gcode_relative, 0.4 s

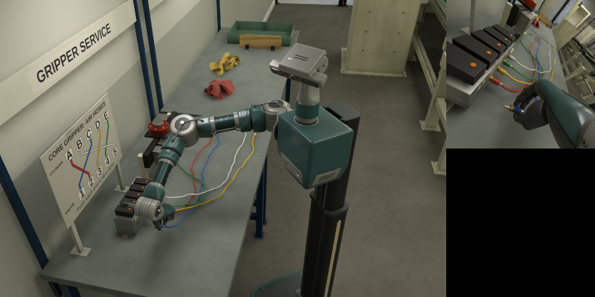R 547 -187 52, 5 -5 -100, -67 -75 1, 8, tips 14 33 124, 24 55 125, 6 57 125, -11 43 56, -22 42 51. Base. Camera 723 897 1164, -31 -75 -58, -91 41 -4

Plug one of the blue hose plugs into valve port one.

G91 G1 X26.9 Y-20.7 Z-0.3 A0.3 B-0.3 C-4.1 S0.0
